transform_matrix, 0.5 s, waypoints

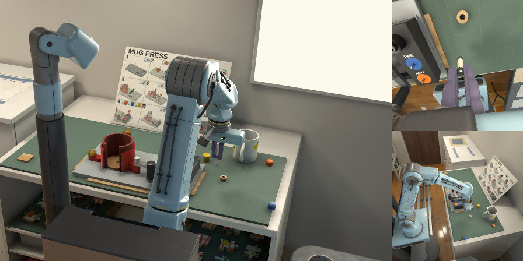R 500 -22 988, 0 0 -100, -2 -100 0, 9. Base. Camera -818 -286 1762, 86 22 -46, 27 -96 5
matrix: 1.000 -0.022 0.003 0.500 -0.022 -1.000 0.001 -0.022 0.003 -0.001 -1.000 0.988; gripper: 0.009
base: 0.000 0.000 0.000

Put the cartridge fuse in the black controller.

matrix: 1.000 -0.021 0.005 0.545 -0.021 -1.000 0.004 0.071 0.005 -0.004 -1.000 1.011; gripper: 0.000
